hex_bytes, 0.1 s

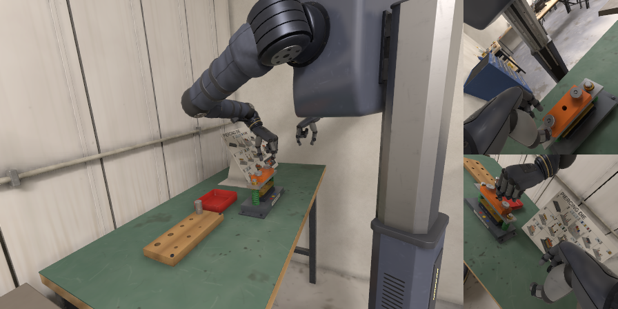R 337 193 1027, 0 100 0, -98 0 21, 23, tips 15 20 124, 15 73 126, 7 44 74, -10 41 66, -21 39 59. L 126 218 874, -1 100 -1, -74 0 68, 21, tips 15 -21 124, 15 -72 126, 6 -43 74, -10 -40 66, -22 -39 60. Base. Camera 1206, -2 21 98, 100 8 0

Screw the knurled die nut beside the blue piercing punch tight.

800800800800800800C2B8008008008008008008008008008008008008008008007FE80983D800800800C76800800800800800800800800800800800800800800800800800800
